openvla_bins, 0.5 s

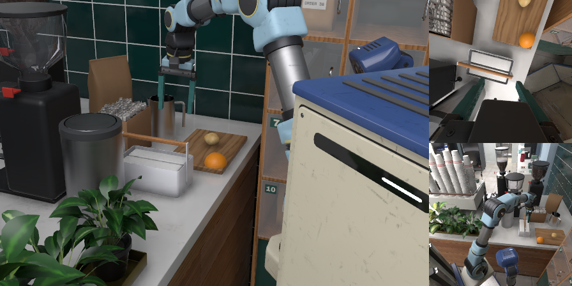R -108 -100 1320, -10 88 46, 98 17 -12, 71. Camera 1604, 3 -92 -40

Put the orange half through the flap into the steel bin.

175 161 195 133 145 141 251
